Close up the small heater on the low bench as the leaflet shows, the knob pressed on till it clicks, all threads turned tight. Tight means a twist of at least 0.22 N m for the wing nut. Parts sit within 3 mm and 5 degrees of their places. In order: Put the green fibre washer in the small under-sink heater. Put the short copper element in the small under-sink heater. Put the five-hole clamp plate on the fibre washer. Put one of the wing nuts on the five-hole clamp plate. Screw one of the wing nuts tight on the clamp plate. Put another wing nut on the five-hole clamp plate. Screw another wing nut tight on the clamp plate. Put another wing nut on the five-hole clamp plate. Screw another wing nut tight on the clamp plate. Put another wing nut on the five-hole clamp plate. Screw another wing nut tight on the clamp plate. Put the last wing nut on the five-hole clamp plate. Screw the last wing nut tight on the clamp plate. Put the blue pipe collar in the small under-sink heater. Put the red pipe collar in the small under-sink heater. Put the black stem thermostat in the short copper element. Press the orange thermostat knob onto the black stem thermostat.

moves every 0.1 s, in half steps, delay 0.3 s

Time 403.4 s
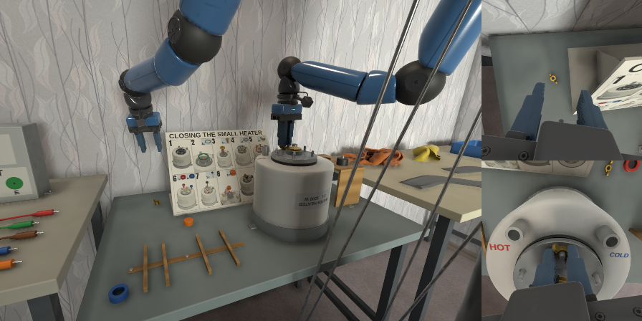C516 R531536433500600500578500563016e594489385 L418545442501594535599494514043e473471367

R515478497500482500500
R531472497500494500500
R571482495
R607494492
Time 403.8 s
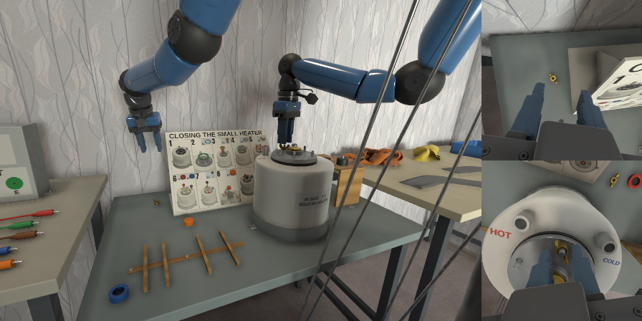C516 R532534433500600500562500578026e594489385 L418545442501594535599494514043e473471367

R624500490
R628500488
R628500488
R627500489
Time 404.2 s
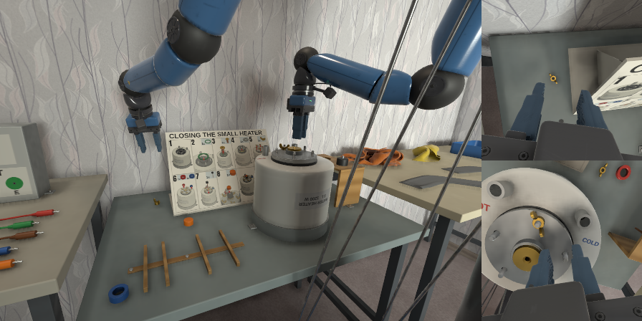C516 R546530432500600500560500580026e603491380 L417545442501594535599493514043e473471367

R624502490
R614502492
R591500493
R562500495
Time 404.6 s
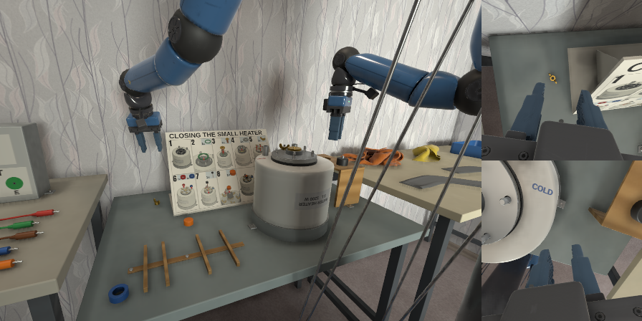C516 R578530430499600500560501580026e619493362 L418545442501594535599494514043e473471367

R532502499
hold
R500500500
hold
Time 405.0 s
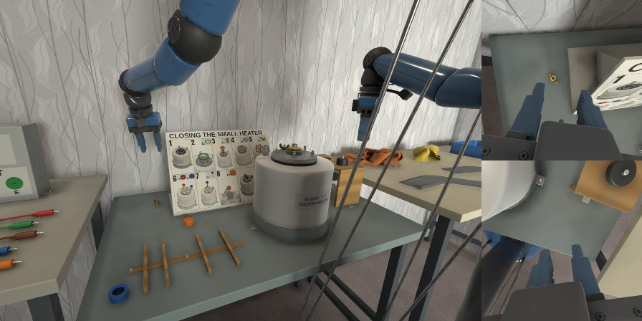C516 R594530428499600500560501580026e620492355 L418545441501594535599494514043e473471367

hold
R501506498e500506500 L500506500e500506500
R500518500e500518500 L500516500e500518500
R500530500e499532502 L500528500e500532500
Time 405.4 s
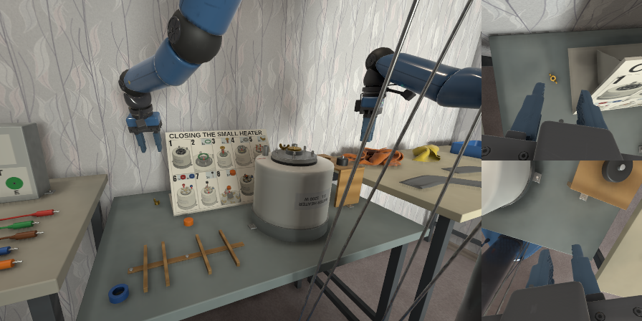C516 R595530428500600500560500580026e620492355 L418545442501594535599494514043e473471367

R500538500e500540500 L500540500e500540500
R500548500e501542498 L500550500e499540502
R500550500e501540498 L500550500e499538502
R500544500e500540500 L500544500e499538502
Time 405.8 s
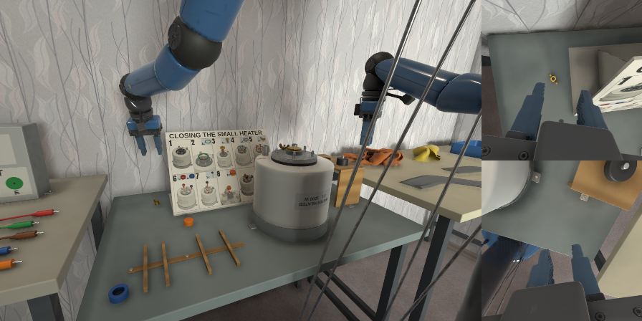C516 R596535428500600500560500580026e620498355 L418550442501594535599494514043e473477367

R500540500e500540500 L500538500e500540500
R500538500e500540500 L500538500e500540500
R500540500e500540500 L500538500e500540500
R500540500e500540500 L500538500e500540500
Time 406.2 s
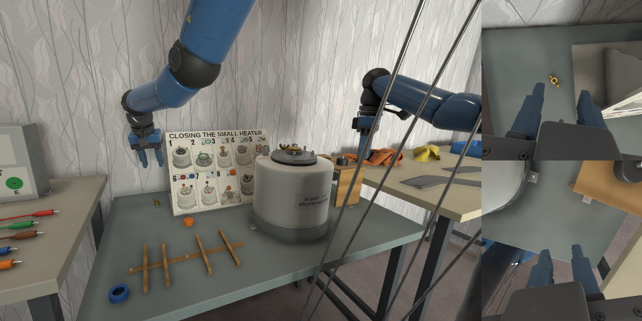C516 R595545428500600500560500580026e620505354 L418560442501594535599493514043e473484368

R500538500e500540500 L500540500e500540500
R500538500e500540500 L500538500e501542498
R500538500e500540500 L500538500e501542498
R501540498e500540500 L501540498e500540500
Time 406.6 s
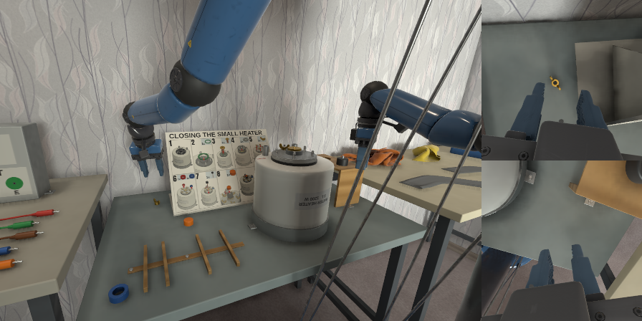C516 R595554428500600500560500580026e620514354 L418569442501594535599494514043e473493368

R501540498e500540500 L500540500e500540500
R500538500e499542502 L500538500e500542500
R500532500e498542504 L500532500e504544497
R500520500e498534504 L500522500e504538497
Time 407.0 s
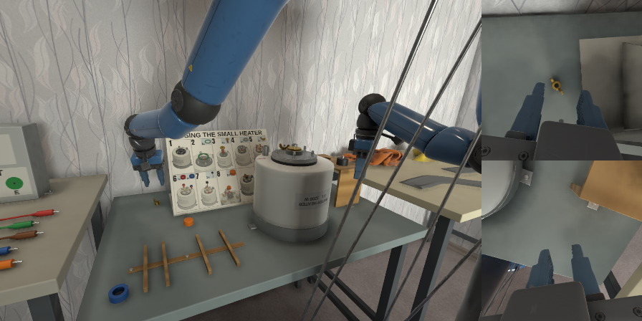C516 R595563428500600500560500580026e620523354 L418578442501594535599494514043e473502368

R502508501
hold
hold
hold
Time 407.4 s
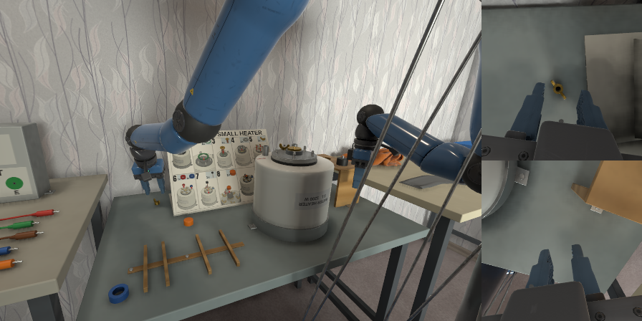C516 R595570428500600500560500580026e620532355 L418585442501594535599494514043e473511367

hold
L501522503500508500503
L500544504500514500500
L498548504500510500500
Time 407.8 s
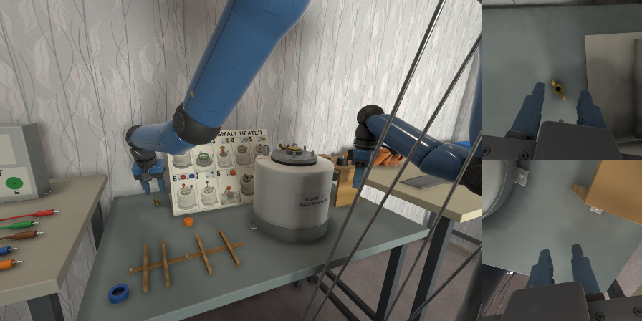C516 R596570428500600500560500580026e619532355 L418585442501594535599494514043e473511367

L499540502
L500522500
L501506498500500500500
hold
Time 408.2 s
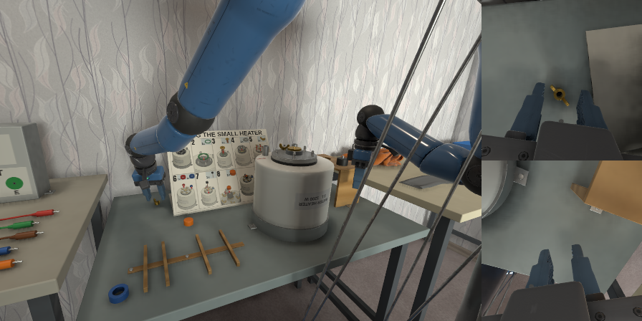C516 R596570428500600500560500580026e620532355 L418593442504594535600493507045e468506371

L500498500500500500462
L500500500
hold
hold
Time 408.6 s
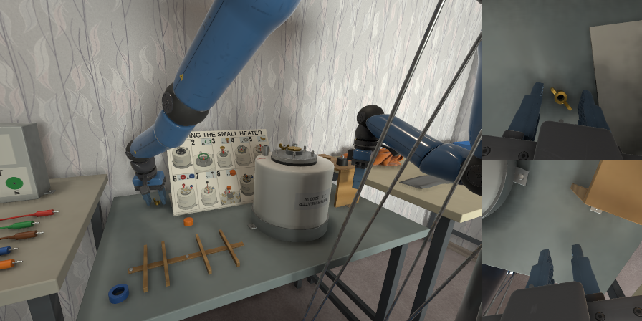C516 R596570428500600500560500580026e620532355 L418596442504594535600493507046e466502374

hold
hold
hold
hold
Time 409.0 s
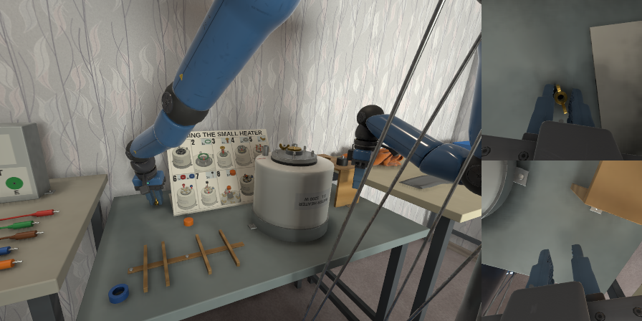C516 R596570428500600500560500580026e620532355 L418596442504594535600493507016e466502374

R498496499 L500496500
R500488500e500490500 L500488500e499486502
R500476500e500474500 L500476500e495468504
R501466498e501462498 L500462500e496458503
R501456498e500458500 L501454498e505466496
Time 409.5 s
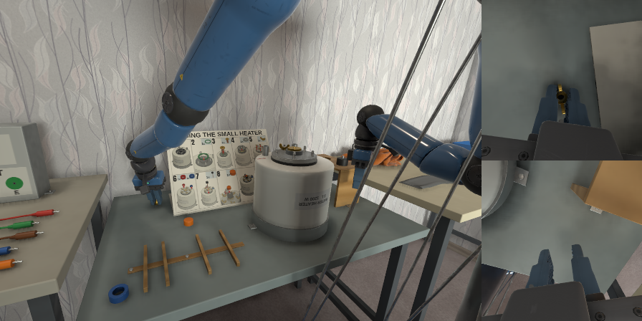C516 R595570428500600500560500580026e620532355 L418596442504594535600493507015e466503373

R500446500e498460504 L501446498e511476488
R500450500e498460504 L501450498e508472493
R501456498e500460500 L501456498e503462499
R501460498e500458500 L500458500e500458500
